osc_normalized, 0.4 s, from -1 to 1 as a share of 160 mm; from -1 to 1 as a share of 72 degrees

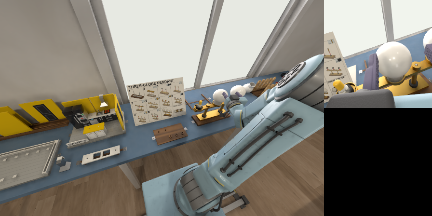R 396 -361 1142, 96 -29 1, -29 -96 1, 67. Base. Camera 18 159 1527, 69 -23 -69, -32 -95 0

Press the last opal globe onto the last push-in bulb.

[0.000, 0.000, 0.000, 0.000, 0.000, 0.000, -0.87, 0.000, -0.376, 0.000]
